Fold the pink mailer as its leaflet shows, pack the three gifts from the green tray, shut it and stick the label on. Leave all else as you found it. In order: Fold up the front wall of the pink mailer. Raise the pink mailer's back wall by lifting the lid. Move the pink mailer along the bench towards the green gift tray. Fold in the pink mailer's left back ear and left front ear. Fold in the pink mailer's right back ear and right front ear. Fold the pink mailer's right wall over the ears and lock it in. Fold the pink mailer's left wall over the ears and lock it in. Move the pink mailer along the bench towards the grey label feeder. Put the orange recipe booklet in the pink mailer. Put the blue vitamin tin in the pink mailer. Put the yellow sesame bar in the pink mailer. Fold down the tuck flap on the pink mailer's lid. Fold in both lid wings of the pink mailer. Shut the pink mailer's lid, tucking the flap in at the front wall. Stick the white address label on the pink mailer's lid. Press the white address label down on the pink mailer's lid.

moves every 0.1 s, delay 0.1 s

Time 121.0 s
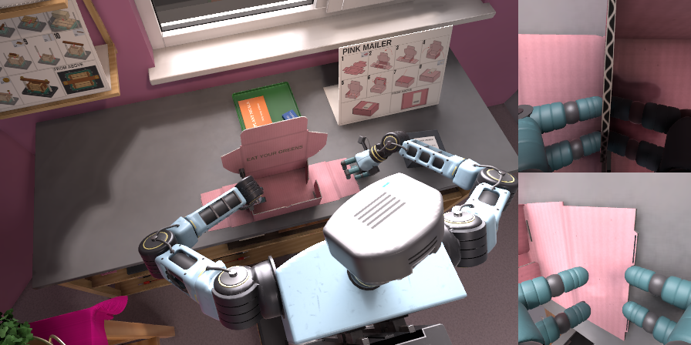C565 R576792380448584486581554522029t519480609i519525610m481525610r481479609e648714333 L486796358495597522597500525000t519506606i519493605m481494607r481506607e435721295

R487480496i500494498m500494499
R484479495i500493498m500493499
R479479494m500492498
R469480491500500499500i500492498
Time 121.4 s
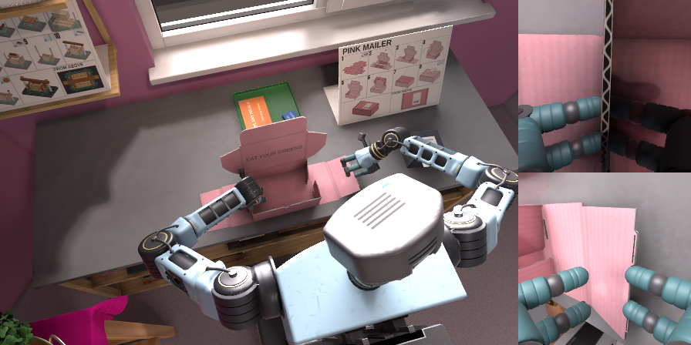C565 R574786380448584487582554522028t519480609i519524610m481524610r481479609e649712333 L486796358495597522597500525000t519506606i519493605m481494607r481506607e435721295

R459483488500500498500i500493498m500493499
R453487486499500501500
R453492487498500506500i500500503
R460496488496500513500i500504505m500504506
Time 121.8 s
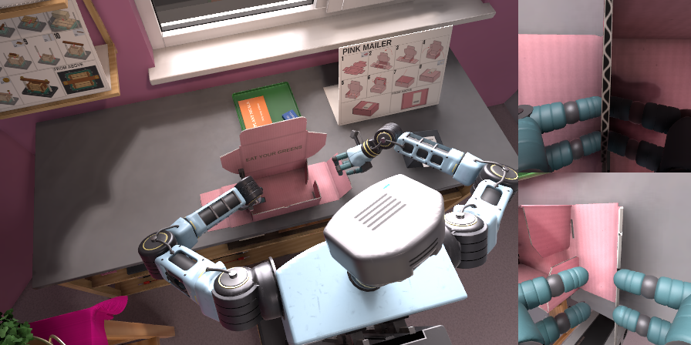C565 R564779377449585487582552522018t519480609i519514604m481513604r481479609e647712336 L486796358495597523597499525000t519506606i519493605m481494607r481506607e435721295

R469498491496500516500i500506506m500506507
R489498496498500507500i500507506m500508506
R510497502501500496500t500496500i500512505m500512505r500496500
R532497508503500489500t500493502i500516506m500517506r500493502
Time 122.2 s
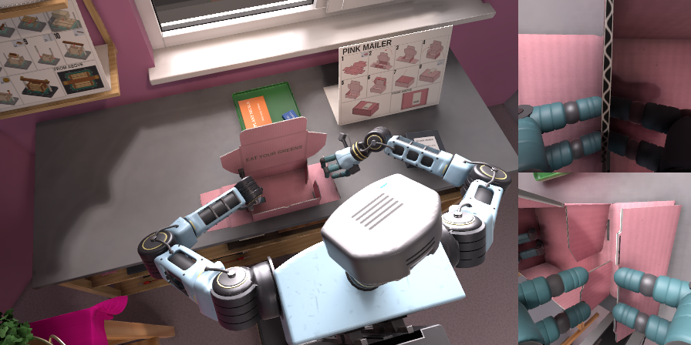C565 R553777374439578484575563520020t519480609i519516608m481515608r481479609e644715336 L486796358495597522597499525000t519506606i519493605m481494607r481506607e435721295

R546496511503500489500m500517505
R555492510503500491500t500496502i500506501m500513503r500496502
R558490508502500493500i500500499m500502500
R557502508502500494500i500498498m500498498
